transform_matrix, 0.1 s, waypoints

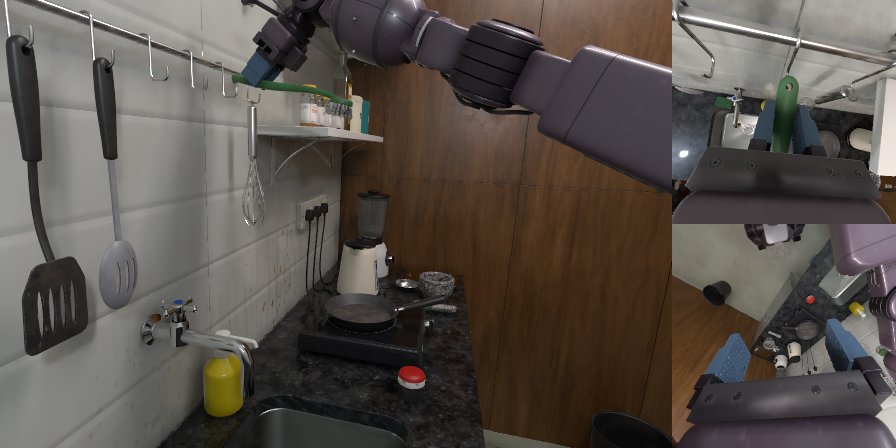R 315 38 876, 0 0 -100, 0 100 0, 94. L 782 528 689, 48 48 -74, 70 -71 0, 24. Camera 18 784 568, 85 -49 -20, -49 -87 4
right matrix: -1.000 -0.001 0.001 0.315 -0.001 1.000 -0.001 0.038 -0.001 -0.001 -1.000 0.876; gripper: 0.094
left matrix: 0.524 0.703 0.480 0.782 0.519 -0.711 0.475 0.528 0.675 0.000 -0.737 0.689; gripper: 0.024

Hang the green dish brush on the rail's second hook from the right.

right matrix: -1.000 0.000 0.000 0.316 0.000 1.000 0.000 0.038 0.000 0.000 -1.000 0.877
left matrix: 0.520 0.710 0.475 0.782 0.523 -0.704 0.480 0.528 0.675 -0.001 -0.737 0.680; gripper: 0.000
